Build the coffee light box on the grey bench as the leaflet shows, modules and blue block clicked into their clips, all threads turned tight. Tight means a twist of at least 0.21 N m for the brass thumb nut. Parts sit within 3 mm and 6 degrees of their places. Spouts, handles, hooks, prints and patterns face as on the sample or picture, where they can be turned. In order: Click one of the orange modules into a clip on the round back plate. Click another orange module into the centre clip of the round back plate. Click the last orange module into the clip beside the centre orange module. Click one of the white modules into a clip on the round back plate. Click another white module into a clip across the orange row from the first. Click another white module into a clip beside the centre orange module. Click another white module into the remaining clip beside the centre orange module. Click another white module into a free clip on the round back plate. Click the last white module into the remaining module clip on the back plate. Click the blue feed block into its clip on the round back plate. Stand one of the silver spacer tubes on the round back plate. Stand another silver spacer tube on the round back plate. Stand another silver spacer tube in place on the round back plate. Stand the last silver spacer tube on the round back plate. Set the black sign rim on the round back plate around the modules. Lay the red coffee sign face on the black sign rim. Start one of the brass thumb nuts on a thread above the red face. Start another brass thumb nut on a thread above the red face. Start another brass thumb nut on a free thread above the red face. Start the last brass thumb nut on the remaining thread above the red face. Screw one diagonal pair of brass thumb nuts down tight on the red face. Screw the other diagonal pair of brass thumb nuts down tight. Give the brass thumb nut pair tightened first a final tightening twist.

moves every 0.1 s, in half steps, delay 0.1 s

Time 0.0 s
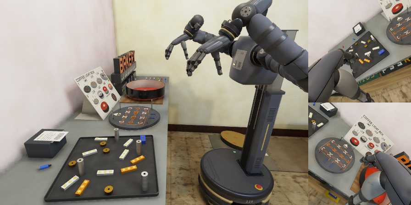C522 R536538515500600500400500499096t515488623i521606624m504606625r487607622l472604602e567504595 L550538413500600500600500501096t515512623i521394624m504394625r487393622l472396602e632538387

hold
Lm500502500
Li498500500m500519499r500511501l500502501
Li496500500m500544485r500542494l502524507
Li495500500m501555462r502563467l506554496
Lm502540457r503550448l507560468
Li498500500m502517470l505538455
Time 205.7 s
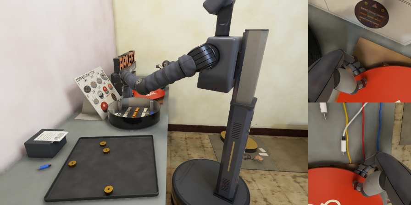C522 R509620626443561445543579544010t515534624i524558626m506558625r490540566l479539559e602571614 L459620566543562566536422551009t515467624i523442626m506443625r490460566l479461560e487571476

Rt500504500i499498499m500501500 Lt500496500i500506500m500501500
Rt500501500i499498499m500499499 Lt500499500i500502499m500502499
R500498500t501504498i499495498m500496498r500500499 Lt500494498i499504498m500504498r500500499l500500499
Rt501509497i498491498m499492497r500500497l500500498 Lt501488496i498507497m499507497r500500497l500500497
Rt501513496i498490497m499492497 Lt501487495i498508497m499508496l501500497
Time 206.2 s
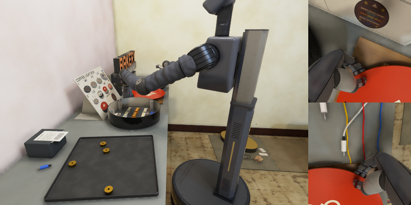C522 R509620626443561445543579544005t515537624i524556626m507556625r490540566l479539559e602571614 L459620566543562566535421551004t515464624i524444626m506445626r490460565l479461559e488571476

Rt501513496r500500497l501500497 Lt501487496i498509497m499508496r500500497
Rr500500497 Lm500508496r500500497l501499498
Rr500500497l501501497 Ll500500498
Rr500500497 Lr500500497l500500498
Rr500500497l500500498 Ll500500498
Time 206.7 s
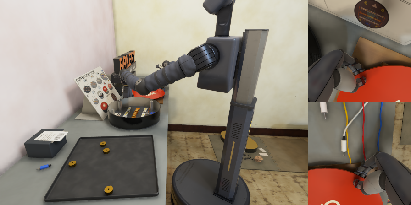C522 R509620626443561445543579544003t515537624i524555626m506555625r490540561l479540555e602571614 L459620566543562566535421550002t515463624i524445626m507446625r490460561l479460555e487571476

Rl500500498 Lr500499497l500499498
Rr500501497l500500498
R501496498 Lr500499498l500499498
hold
R501498498r499501499l500501499 L500498500
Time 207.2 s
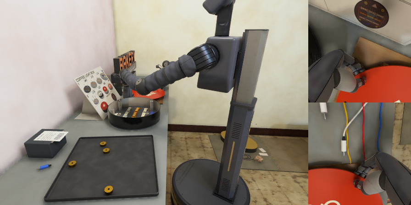C522 R509620626443561445543579544003t515537624i524555626m506555625r491541557l479540552e602571614 L459620566543562566535421550002t515463624i524445626m507446625r490459557l478459552e487571476

Lr500499499l500499499
hold
R500496500r500502499l500501499 L500496500
R500490500 L501492498t502488496r499498499
R501482498 L501482498
R501470498 L501470498
R500456500 L500456500
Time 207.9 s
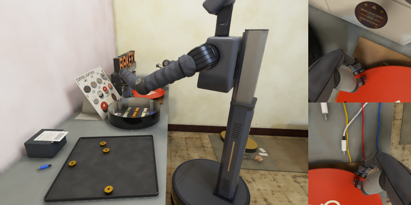C522 R509617625443561445543579544003t515537624i524555626m506555625r490543556l478542551e602571615 L459618566543562566535421551002t515463624i524445626m507446626r490457556l478458551e487571476

R500442500 L500442500
R501432498 L501432498e485474496
R502426497500498500500 L504428495500498500500e483472492
R508432493500494500500 L517434485500496500500e485484480
R519452482500488500500e514480511 L544452464500490500500
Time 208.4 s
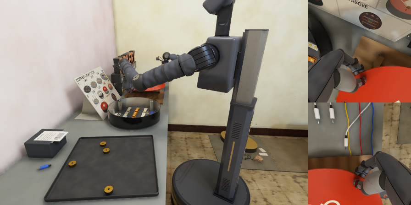C522 R509600625443561445542579544003t515537624i524555626m506555625r490543556l478542551e602565617 L460601565542561567535421551002t515463624i524445626m507446625r490457556l478458551e484565475

R530472472500484500500e525488510 L566472443499484502500
R535486466501480498500 L582486432500480500500
R536496465501480498500 L586496430500480500500
R532498466500480500500 L578500437500482500500
R528500471500484500500 L567500448498484499500
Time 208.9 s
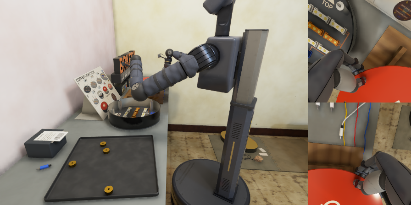C522 R518595617453561436535579551003t515537624i524555626m506555625r490543556l478542551e608563619 L479595550530562573527421556002t515463624i524445626m507446625r490457556l478458551e484573457

R521500476500486500500 L556502458498488499500
R517500482500490500500 L542502470498492499500
R509498489500494500500 L526500480498494499500
R505498494500496500500 L514498488
hold
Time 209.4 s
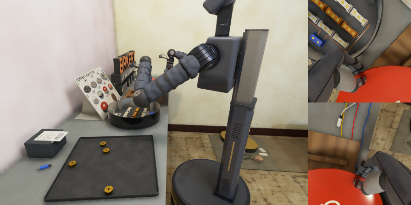C522 R523595612460561432529579554003t515537624i524555626m506555625r490543556l478542551e613563620 L491595541523562575521421558002t515463624i524445626m507446626r490457556l478458551e487578448

L501500498500500500500
hold
hold
B500500503
B500500513
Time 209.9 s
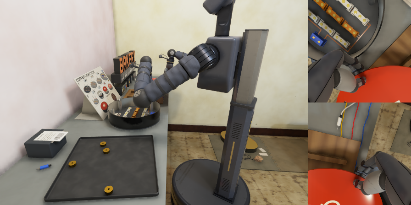C522 R523595611460561432529579554003t515537624i524555626m506555625r490543556l478542551e613563620 L491595540523562575521421558002t515463624i524445626m507446626r490457556l478458551e487579448

B500500530
R497498498 L498498496 B500500547
B500500559
R498498496 B500500564
R500498497 L500500497 B500500563
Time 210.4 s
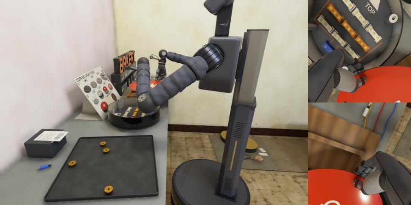C522 R504595597471561426520579557003t515537624i524555626m506555625r490543556l478542551e595563620 L484595523511562578511421561002t515463624i524445626m507446626r490457556l478458551e494578433

B500500557
B500500547
L502498501 B500500532
R503498502 B500500515
R503498505 L502498504
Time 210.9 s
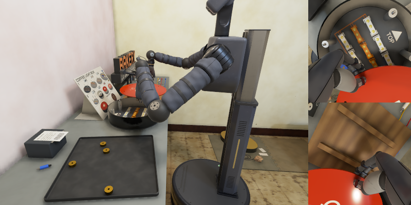C522 R486595578485561422510579560003t515537624i524555626m506555625r490543556l478542551e569563616 L480596501497561579500421561002t515463624i524445626m507446626r490457556l478458551e507578413

hold
L502498501
hold
R501498498
hold
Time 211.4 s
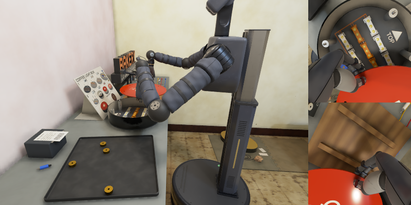C522 R486595579485561422510579560003t515537624i524555626m506555625r490543556l478542551e568563616 L480595501497562579500421562002t515463624i524445626m507446626r490457556l478458551e507578413

hold
hold
Rt500512495
hold
R499498494 L499498494
R497498488 L497498488
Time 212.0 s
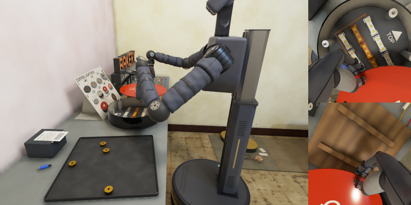C522 R486595579485561422510579560002t514538623i524555626m506555625r490543556l478542551e569563616 L480595501497562579500421562002t515463624i524445626m507446626r490457556l478458551e507578413

R494498475 L494500475
R490500461 L493500461
R485500448 L488500444
R481500434 L484500434498500499500
R479500424501498498500 L481500424
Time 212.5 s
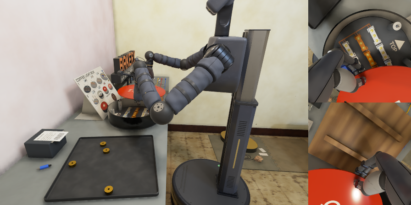C522 R483595568485561422510579560002t514538623i524555626m506555625r490543556l478542551e564565613 L477596491497562579500421562002t515463624i524445626m507446626r490457556l478458551e509577405

R478500419 L479500417
R478500416498500499500 L478500416498498499500
R479500417 L479500417
R480502425 L481500424
R483500435 L485500435
